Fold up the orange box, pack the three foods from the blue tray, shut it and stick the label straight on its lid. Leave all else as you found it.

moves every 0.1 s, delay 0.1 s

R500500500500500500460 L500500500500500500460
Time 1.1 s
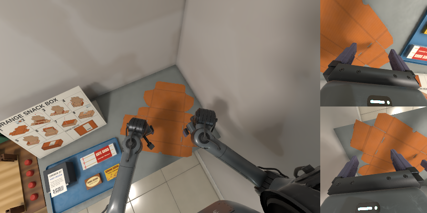C569 R543705293500600500411500455094e596651231 L476719287500600500411500455094e461654198 E474569

R495499507501500500460 L492497501501500500460
R488498518503501501460 L480493504503501501460
R477496532505502503500 L464489507505501503460
R469494543507502503460 L451484509507502503460
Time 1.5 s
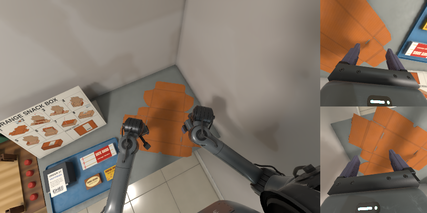C569 R539704298499600503410500456078e593652233 L470717288499600503410500456068e459654197 E474569

R465493550508502503460 L443481511508502503460
R465493552509502504460 L443481511508502504460
R465493552509502504460 L443481511508502504460
R465493550508502504472 L443481511508502504470
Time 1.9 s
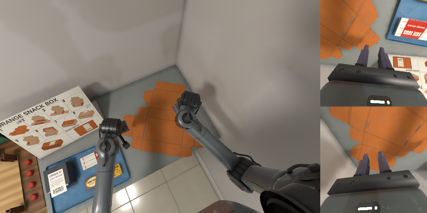C569 R524701320493599515409500459021e575655242 L445708292494599515409500459023e453655194 E474569

R465492552509502504500 L443481511508502504500
R465493551509502503500e443489517 L443481511509502504500
R469494544508502503500e453487515 L451483509507502503500
R477495533506502502500e468489511 L463487507505502503500
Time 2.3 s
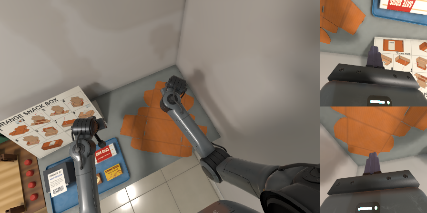C569 R508698343489596527408500462000e550652250 L420700297489595528408500462000e449654194 E474569

R488497520504501501500 L479493504504501502500
L492498501
hold
R501500500
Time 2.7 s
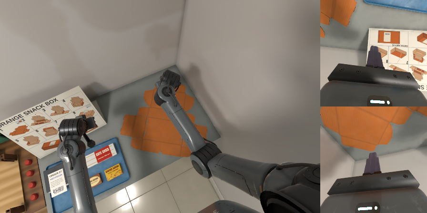C569 R503697350487594531407500463000e541649254 L412697298487594532407500463000e447654196 E474569

hold
Re504501500
Re509503500
Re511504500
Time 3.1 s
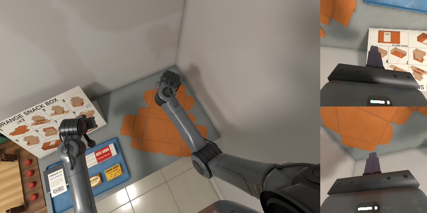C569 R503697350487594532407500463000e542649254 L412697298487594532407500463000e447654195 E474569

hold
hold
hold
B499501496
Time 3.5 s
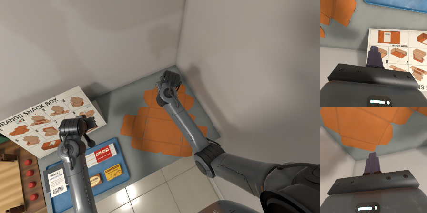C569 R503697350487594532407500463000e545650254 L412697298487594532407500463000e447654195 E474569

B497505485
B494510471
B490515458
B488519447
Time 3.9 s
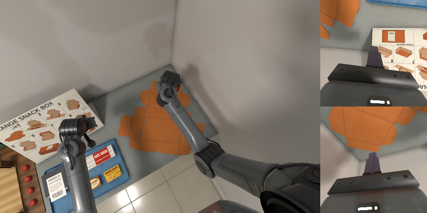C569 R503697350487594532407500463000e544650255 L412697298487594532407500463000e448654195 E474569

B487522438
B486524432
B485525429
B485525430
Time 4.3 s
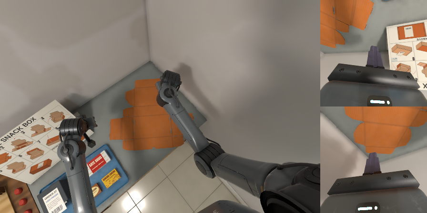C569 R503697350487594532407500463000e544650256 L412697298487594532407500463000e448654195 E474569

B486524434
B487521440
R500500501 B489518448
B491514460
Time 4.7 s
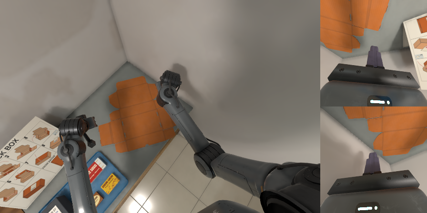C569 R503697350487594532407500463000e544650255 L412697298487594532407500463000e448654195 E474569

B494509473
B497504487
hold
hold
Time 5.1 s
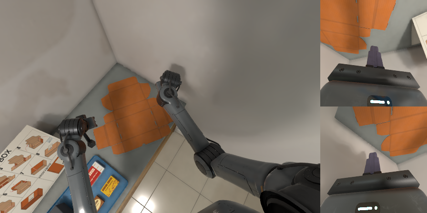C569 R503697350487594532407500463000e544650254 L412697298487594532407500463000e447654195 E474569

hold
hold
hold
R500503500e500503500 L500503500e500503500
R500510500e500510500 L500510500e500510500
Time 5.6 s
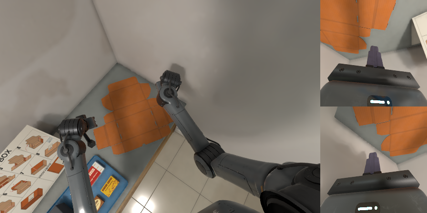C569 R503697350487594532407500463000e544650254 L412697298487594532407500463000e447654195 E474569

R500518500e500517500 L500518500e500517500
R500523499e499520499 L500523500e499520499
R500525500e498520498 L500524500e499520499
R500522500e498520499 L500522500e500520499
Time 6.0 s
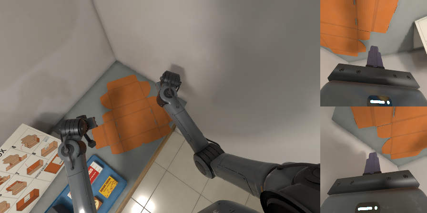C569 R503698350488594532407500463000e544649254 L412698298487594532407500463000e447652195 E474569

R500520500e500520500 L500520500e500520500
R500519500e500520500 L500519500e500520500
R500516500e502520501 L500515500e501520501
R499508500e503515503 L500508500e501515501
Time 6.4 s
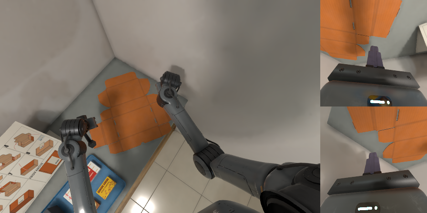C569 R503699350487594532407500463000e544649253 L412699298487594532407500463000e447652195 E474569

hold
hold
R500500500
hold
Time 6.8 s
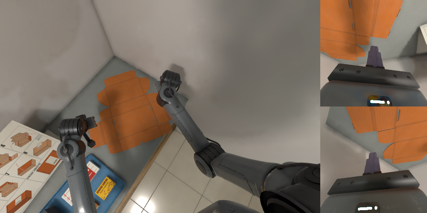C569 R503697350487594532407500463000e545650254 L412697298487594532407500463000e447654196 E474569

hold
E512500
E539499
E572499
E599498
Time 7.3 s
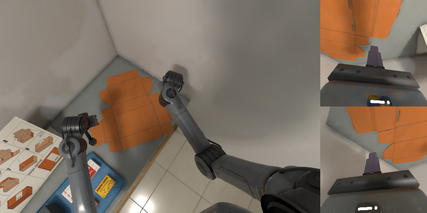C569 R509697349489594532405500468000e546650251 L416697303489594533405500468000e445654198 E477569

E611498
E605498
E580498
hold
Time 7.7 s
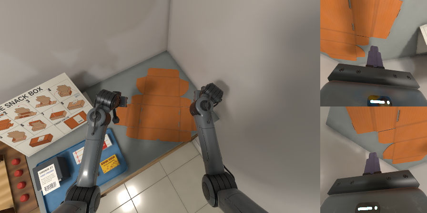C568 R558697334504594534401500512000e549650230 L454697333504594534401500513000e435654225 E503568

hold
hold
hold
hold
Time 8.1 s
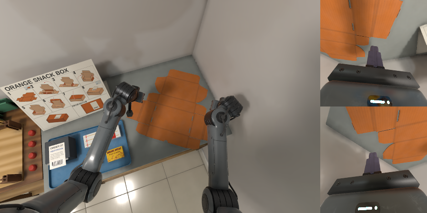C568 R573697323510594533404500528000e547650222 L470697338510594533404500528000e435654236 E512568

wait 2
R500509501 L502508507
R500520502 L504517516
R499530503e491499499 L506525526
R499535503e497500498 L508531530
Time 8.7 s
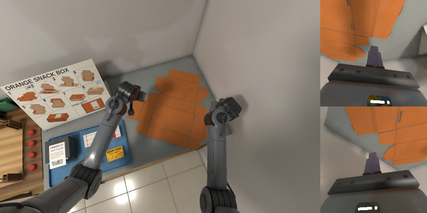C568 R574702324510594533404500528000e545650222 L471701342510594533404500528000e435653239 E512568

R499534503e500500499 L507533526
R499530504e500499503 L506532519
R500527504e503499505 L504530512
R500524503e506499504 L504528506
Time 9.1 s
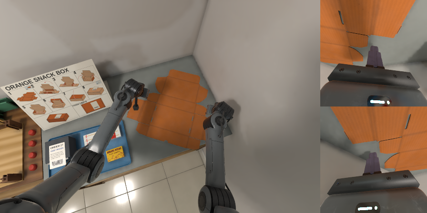C568 R573716325510594533404500528000e545650223 L474715353509594533404500528000e437648252 E512568

R500519501 L502522501
R499513500 L501514499
R498507500 L500506499
hold
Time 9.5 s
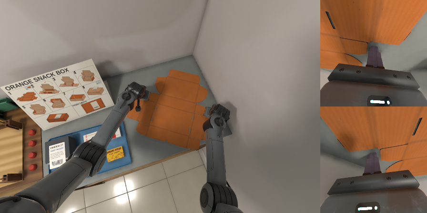C568 R573724326510594533404500528000e546649225 L475724355510594533404500528000e438646256 E512568

hold
R494503496 L501503494
R491501492 L502501487
R492501492500497500500 L501501480499498500500
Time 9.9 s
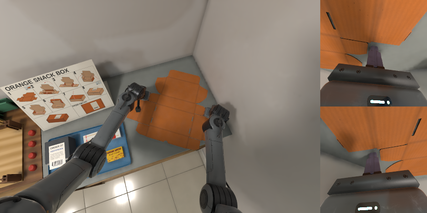C568 R572724325510594533404500528000e546649224 L475724354509594533404500528000e438647255 E512568

R499501495500495500500 L499501478499495500500
R503501497500492501500 L499501471500492500500
R504501498500490500500 L498501463500489500500
R505501498500489500500 L498501460500488500500
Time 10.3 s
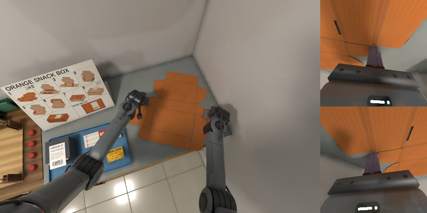C568 R571724324506594534402500519000e545650221 L475724342506594534402500519000e436651245 E512568

R505501500500488500500 L498501461500488500500
R505501500500488499500 L499501461499488500500
R504501501500488499500 L500501461499488500500
R501501501500488500500 L499501460500488500500
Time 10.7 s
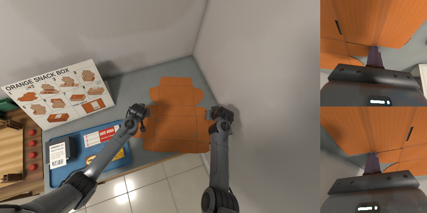C568 R572724324500594534400500501000e547651221 L474724325500594534400500501000e430655231 E512568

R499501501500489500500 L499501461500489500500
R497501501500489499500 L499501461499489500500
R494501500500488499500 L499501461499489500500
R492501499500488500500 L499501461500489500500
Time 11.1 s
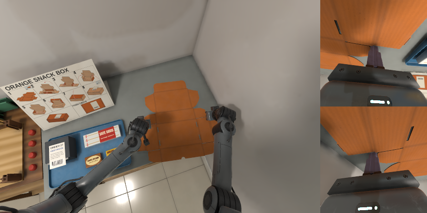C568 R571724324495594534401500483000e549651222 L474724308495594534401500483000e423655222 E512568

R491501497500490501500 L499501463500489500500
R493501494500492500500 L501501468499492500500
R496501492500494500500 L502501473499495501500
R499501490 L503501481500497501500
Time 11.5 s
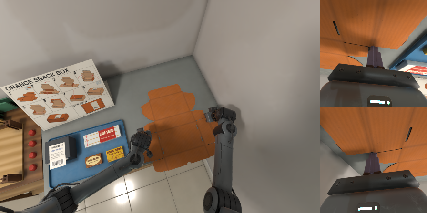C568 R568724323490594533405501469000e549651221 L474724292490594533405501469000e416654219 E512568

R502501490 L503501489
L502501494
hold
hold
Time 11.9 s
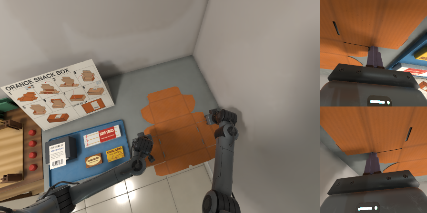C568 R568724320489594532405500468000e548652218 L475724288489594533405500468000e414654221 E512568

hold
R500489497 L501489500
R499479494501500500512 L501477502500501498512
R493483484503500501500 L502476515502502492500e494499482
R487493472504500501500 L502481524503502486500e508502454
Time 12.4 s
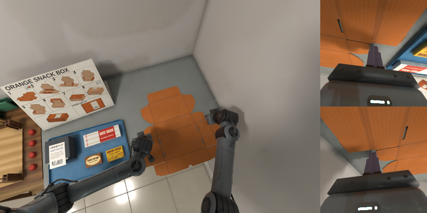C568 R568720319489594533405500468000e547652216 L476719288490594533405501468000e412653223 E512568

R485498463504500501524e484506460 L501484526503503483522e524503445
R485499463505500502500e490505457 L500488529504503482500e542503449
R486499465505500502500e493502457 L499492531505503482500
R486500464505500502512e493499457 L499495530505503481512
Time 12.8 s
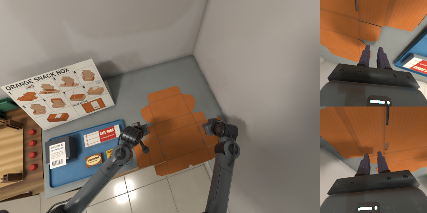C568 R562717304487591539405500468024e540655199 L476712301514592537407525473024e423654203 E512568

R484501462505500502500e492497455 L499495530505504480500e558499506
R482501460505500502512e492494453 L500493531505504480513e532502528
R480500457506500502500e498490447 L500491535506504478500e504505543
R479500453507500503511e499485443 L501489538506505476512e488505552
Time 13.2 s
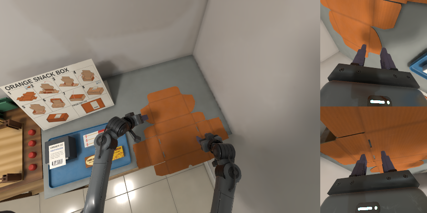C568 R555717287485588546405500468048e537653178 L476709314542580543418553480049e446654204 E512568

R480502451507500503500 L500488538506506475500
R481504455506500502500 L500488539506506474509
R487509472504500501500 L499496536505505477500
R495514489 L499504531504504481500
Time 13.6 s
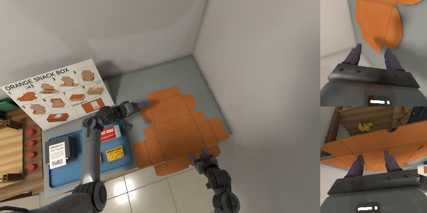C568 R547718266482582554405500469059e535645155 L476704331571554545443582492070e439655228 E512568

R500516498 L500511519503502488500e476490536
R501516500 L499517506e483494517
R500515498 L499516497
R500512499 L501506498
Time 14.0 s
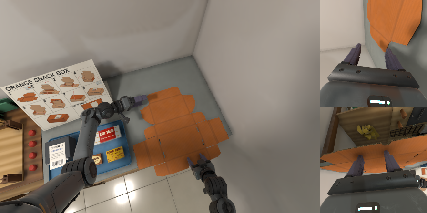C568 R545724263482581556405500468059e535644153 L475708340582537544460592498070e429651244 E512568

R501506501500500500500 L510501504
L522500508
L530500509
L530500509
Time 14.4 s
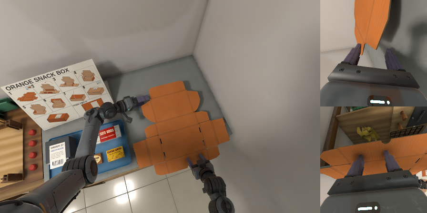C568 R545728263481581556405500468059e536645154 L480710342582537544459591498070e432651246 E512568

R499494501501500500500 L518500506
R498486503502500501500 L506500502
R495482511504500502500
R493482522507500502500
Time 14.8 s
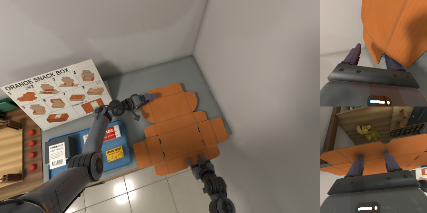C568 R545724264481580557405500468059e535644154 L489710344582537544459591498070e435650248 E512568

R490483533509500502500e494506515
R487487539509500503500e500509519
R488494536508500503500e512511517 L500500500
R492502528507500502500e512509515
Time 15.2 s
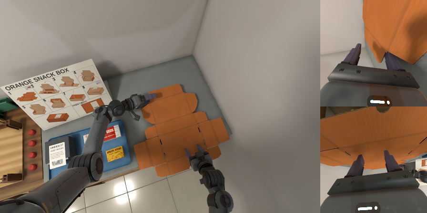C568 R541717277478572566405500468059e534647159 L488710344581538544459591498070e436650248 E512568

R495509517505500501500
R497514507503500501500
R499513502
R500510501
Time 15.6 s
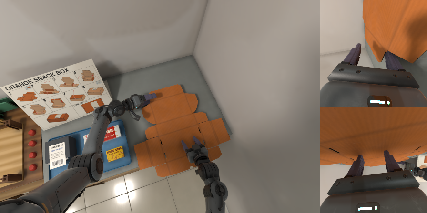C568 R538721285476566571405500468059e538650165 L489710344581538544459591498070e436650248 E512568

R500506501
R500505498
hold
hold
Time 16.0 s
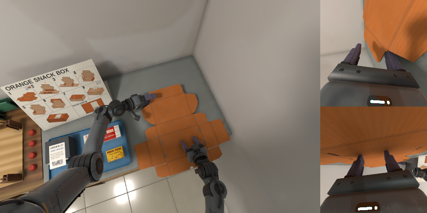C568 R538722286476565572405500468059e538650166 L489710344581538544459591498070e436650248 E512568

L502491497
L505480494500501500500
L509469489501502501500
L511462485504503502500
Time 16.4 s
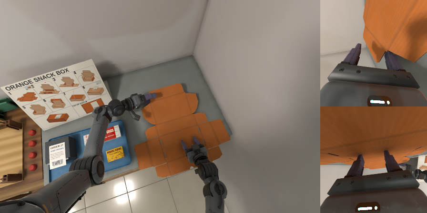C568 R538722286476565572405500468059e538650166 L489706343582538544459591498070e437651245 E512568

L511460479508505505500
L511462475510506507500
L511465471512507508500e510504470
L511468468513508509500e501504470
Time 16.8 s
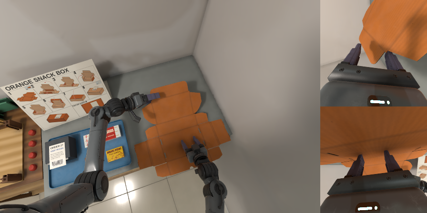C568 R538722286476565572405500468059e538650166 L493689335581540543452587510070e441654232 E512568

L512472465513507509500e491504468
L512475463512507509500
L513478461512507509500
L513481460513508509500
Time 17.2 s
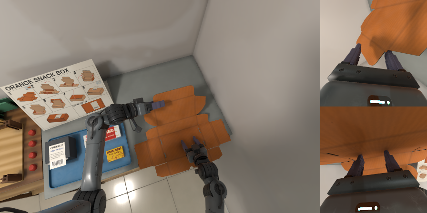C568 R538722286476565572405500468059e538650166 L498676320579544542441575532070e441656217 E512568

L513485458512508508500
L513488457512507508500
L514493456512507509500
L513498456512507509500e492488455
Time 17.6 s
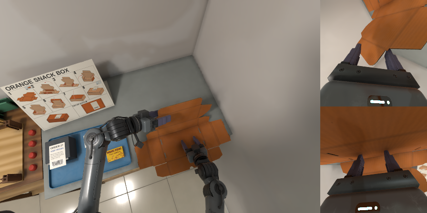C568 R538722286476565572405500468059e538650166 L504669302577547542437558552070e441654200 E512568

L513503456512507508500e490485452
L512507455512507509500
L512510456512507509500e492476452
L512513457512507509500e484475457
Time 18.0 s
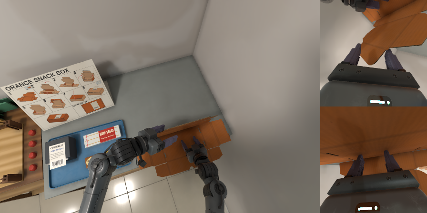C568 R538722286476565572405500468059e538650166 L510669282575550543436537568070e439647178 E512568

L511517458512507509500e488473460
L510520459511506509500
L510524461509505507500
L510525464506503504500
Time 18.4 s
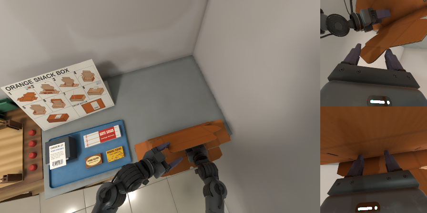C568 R538722286476565572405500468059e538650166 L516676264572553545440515579070e435635161 E512568

L508522471503502502500
L505515481501501501500
R500505498 L500501498500500500500
L495489514498499499500
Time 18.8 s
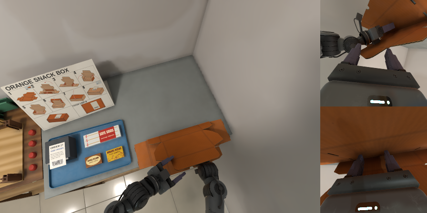C568 R538722286476565572405500468059e538650166 L519685252571553546442508581070e434629154 E512568

L491479529496498497500e504515514
L489473539494497495500
L488475544490495493500
L487479546487493491500
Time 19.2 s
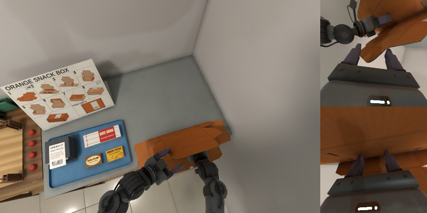C568 R538722286476565572405500468059e538650166 L516677263572552546440515579070e435635160 E512568

L487483547486493490500
L487487548486493489500e500530556
L486492549486492489500
L486497549485492489500
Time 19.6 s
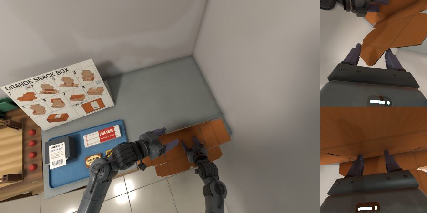C568 R538722286476565572405500468059e538650166 L510669284575550543436539567070e434649182 E512568

L485504549485492490500
L484508547486492490495
L479510540488493491500
L473510529490495492478
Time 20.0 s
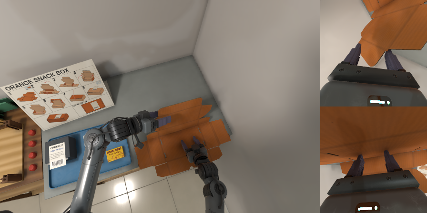C568 R538722286476565572405500468059e538650166 L503670306578546542437562548070e433655205 E512568

L462507510494497496500e483500509
L455505492497498500472e478498491
L459516484495497503500e480497484
L469531485490495506485
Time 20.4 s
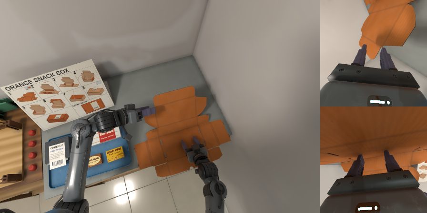C568 R538722286476565572405500468059e538650166 L487673311579545542440570538034e425656210 E512568

L481544487485492509500
L488552488482490511489
L491555487482489511500
L491553487482489511494e511500495
